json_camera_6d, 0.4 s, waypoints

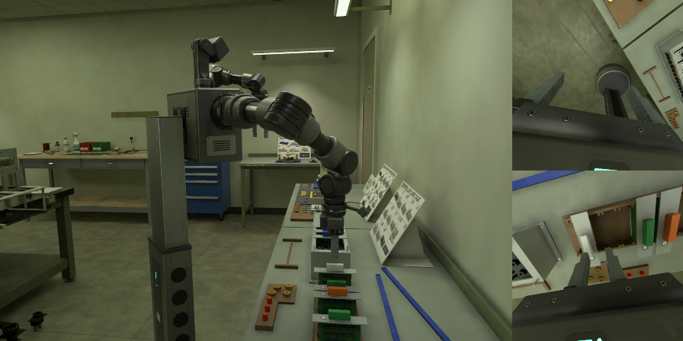R 239 248 1200, 2 99 15, -16 15 -98, 28. L 23 -191 2134, 2 99 15, 49 12 -86, 110. Base. Camera 605, -2 -99 -15
{"right": {"position": [0.239, 0.248, 1.200], "rotation": [0.987, 0.004, -0.160, -0.158, 0.149, -0.976], "gripper": 0.028}, "left": {"position": [0.023, -0.191, 2.134], "rotation": [0.870, -0.089, 0.484, 0.492, 0.118, -0.862], "gripper": 0.110}, "base": [0.000, 0.000, 0.000]}

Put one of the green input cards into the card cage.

{"right": {"position": [0.226, 0.271, 1.109], "rotation": [0.987, 0.003, -0.161, -0.159, 0.147, -0.976], "gripper": 0.028}, "left": {"position": [0.023, -0.191, 2.134], "rotation": [0.870, -0.090, 0.485, 0.492, 0.119, -0.862], "gripper": 0.110}, "base": [0.000, 0.000, 0.000]}
